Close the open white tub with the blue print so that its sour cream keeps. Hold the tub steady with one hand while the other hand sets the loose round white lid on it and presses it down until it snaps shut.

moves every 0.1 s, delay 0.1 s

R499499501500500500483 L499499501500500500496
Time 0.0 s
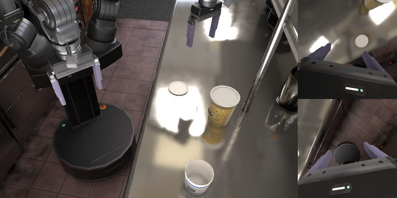C546 R444631381500600500417500445110e383555440 L550631457500600500417500445110e484558509

R505503497498499498500 L497502499
R516508492495498495500 L495506497499499499500
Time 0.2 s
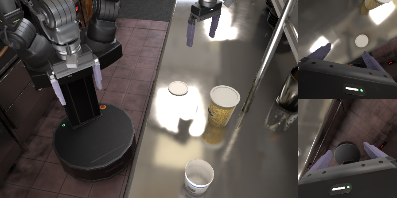C546 R444631381500600500417500445110e383555440 L550632457500600500417500445109e484558509

R526513487491497492500 L493510495498498498500
R533517482488497489500 L491513495498498498500
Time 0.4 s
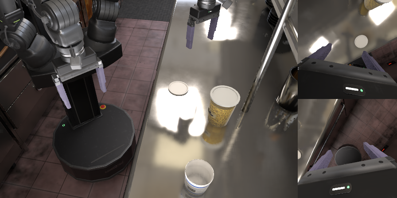C546 R448633379503600497418501443109e384555440 L549633456500600500417500444106e483558510

R537518480487496488500 L489517494498498498500
R538518480487496488500 L488520491497498498500
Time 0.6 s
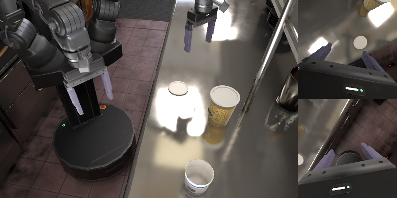C546 R457638374513598486419502441093e386555440 L547637454502600498418501442106e483557511

R539518480487496487500 L488522490497497498500
R539518480487496487500 L487522491497497498500
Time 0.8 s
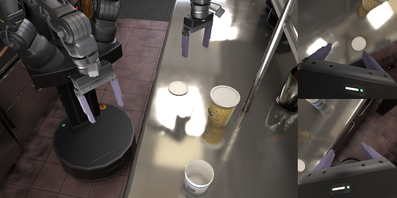C546 R466642370522595477422503438093e388556439 L545642452504600496419500441106e482556512

R538517479486496487500 L487522491497497497500
R538517480486495487500 L487522491497497497500
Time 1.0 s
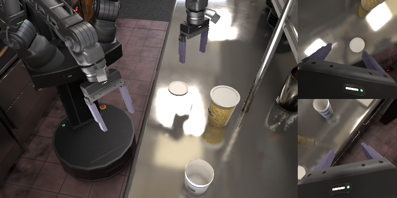C546 R475647365531590469424504435093e391558438 L542647450506600494421500439106e481556512

R539517481487495487500 L487522491497497498500
R538517480487496487500 L488521492497497498500
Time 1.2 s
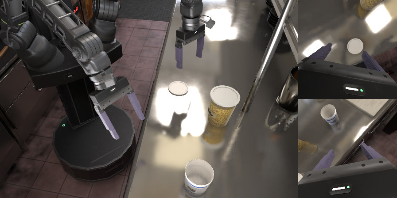C546 R481649362538585464426504433093e395560437 L540651448507599492422501437106e481556513

R538517480486496487500 L488519492497497498500
R538516481486496487500 L489517493497498498500
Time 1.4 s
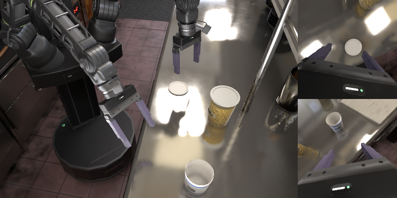C546 R492655356549575456429504429093e400563435 L537657446510599490424501435106e480556512

R537515482487496487500 L490516493498498498500
R535514482487496488500 L491515494498498498500
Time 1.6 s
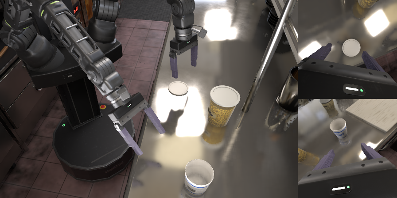C546 R501658352557566450432503427093e406568433 L535661444511599488425500434106e480555512

R532514484488496489500 L491513495498498499500
R527511487490497490500 L492511495498498499500
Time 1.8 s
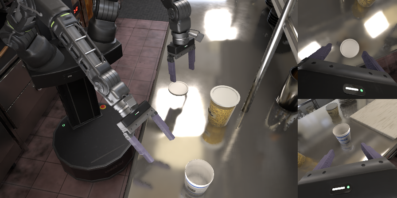C546 R509662348563556446434502425093e411574431 L533665443513598487426501433106e480556511

R521508490492497492500 L493509496
R516506492494498494500 L494508497499499499500
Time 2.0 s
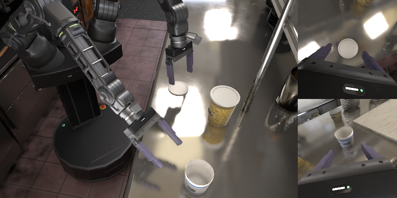C546 R514664345568548444436501423093e416580429 L532667442513598486427500432106e480556510

R510504495496499496500 L496506498499499499500
hold
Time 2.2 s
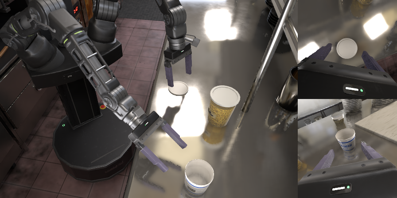C546 R518666344570544444437500422093e419585428 L531669441514598485427500431106e480556509

L498499500
hold
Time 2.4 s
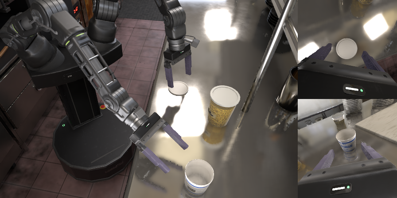C546 R518666343571543443437500422093e420586428 L531670441514598485428500431106e480556509

hold
R499499500
hold
L498498501
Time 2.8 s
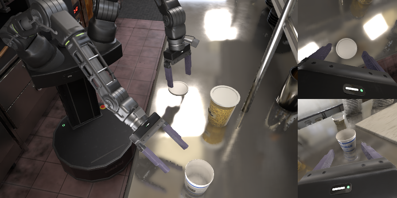C546 R518666343571542443437500422093e420586428 L531670441514598485428500431106e480556509

hold
hold
